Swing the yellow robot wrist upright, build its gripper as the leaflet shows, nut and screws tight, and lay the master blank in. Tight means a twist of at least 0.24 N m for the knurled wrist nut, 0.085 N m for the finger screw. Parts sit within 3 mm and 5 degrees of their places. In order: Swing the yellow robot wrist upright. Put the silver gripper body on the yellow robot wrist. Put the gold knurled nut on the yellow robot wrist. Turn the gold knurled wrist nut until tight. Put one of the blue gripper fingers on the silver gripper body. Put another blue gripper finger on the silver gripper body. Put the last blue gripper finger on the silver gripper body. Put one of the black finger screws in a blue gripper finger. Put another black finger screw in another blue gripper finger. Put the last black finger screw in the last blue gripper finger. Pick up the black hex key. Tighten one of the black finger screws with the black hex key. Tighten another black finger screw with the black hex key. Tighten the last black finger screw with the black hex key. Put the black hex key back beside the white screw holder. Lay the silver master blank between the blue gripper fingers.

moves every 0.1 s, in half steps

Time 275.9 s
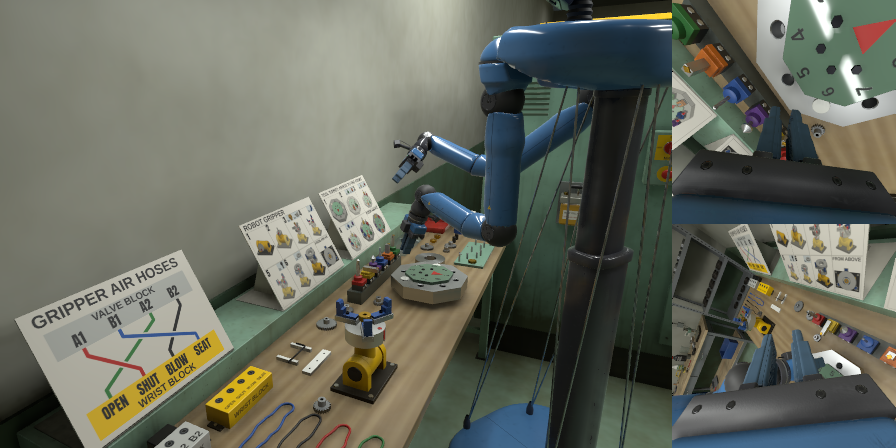C517 R554585668442550436470560574022e652575661 L559648646473594519526526407013e615604566

B527457500
B524463500
B520468500
B516474500
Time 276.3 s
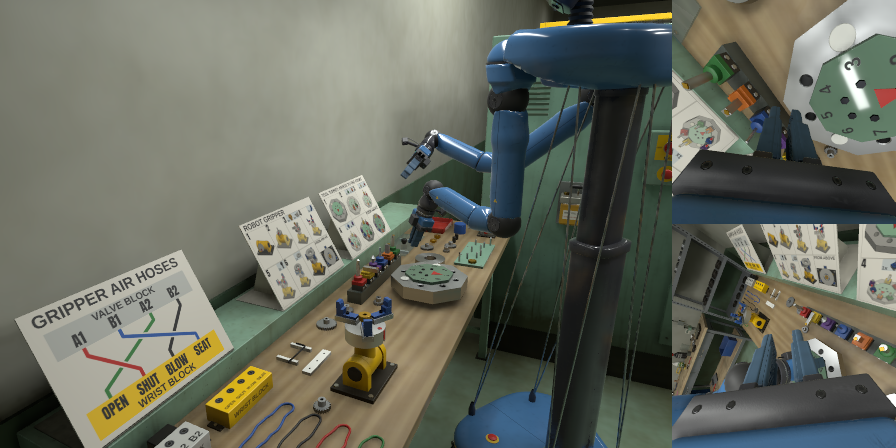C517 R564585686442550436469560574022e661575679 L569648663473594519526526407013e625604583

B512480500
B508488500
B503495500
hold
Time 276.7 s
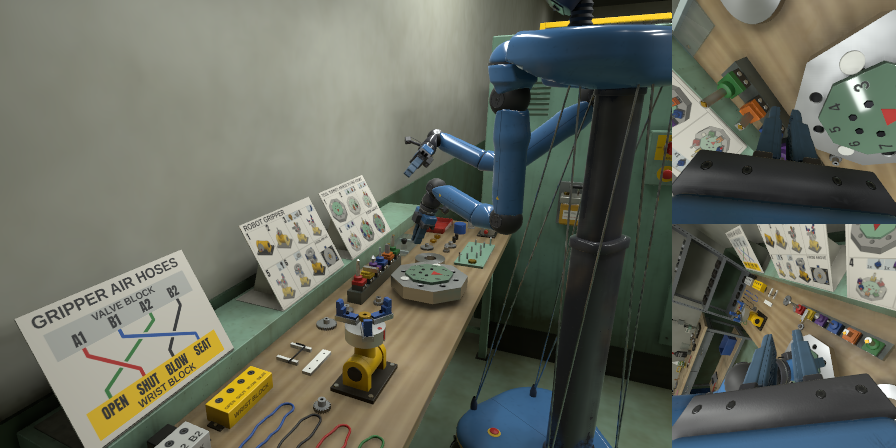C517 R567585692442550436469560574022e665575685 L572648670473594519526526407013e628604590

hold
hold
hold
hold
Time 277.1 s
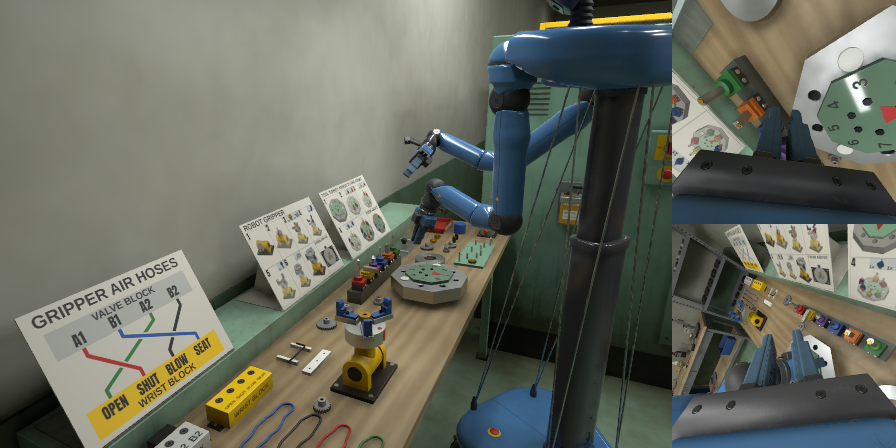C517 R567584690442551436470559575022e665575685 L572648668474594520526527407013e628604589

hold
hold
hold
hold
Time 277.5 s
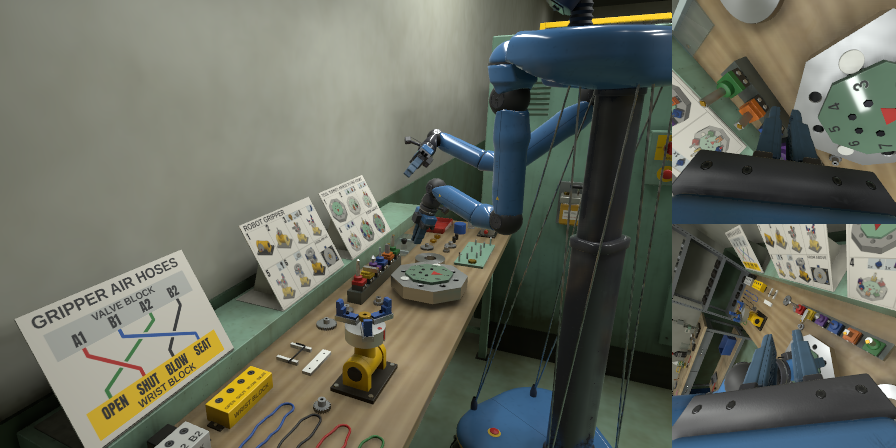C517 R567584691442550436470559574022e665575685 L572648669473594519526526407013e628604589

L521518533494508495500
L541538570488516487500
L549546585485518486500
L549546585485518486500
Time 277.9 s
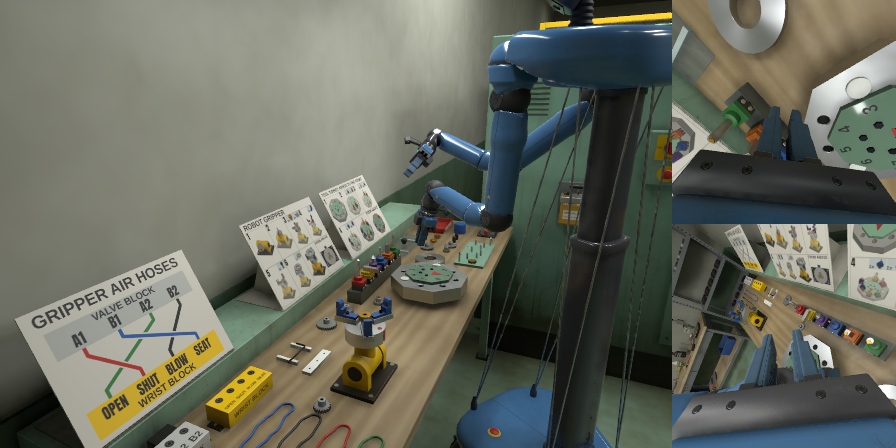C517 R567584691442551436470559575022e665575685 L579655681482597515519518403013e623604600

L550544582488518485500
L549542579488518485500
L549540579488518485500
L547542576488516485500
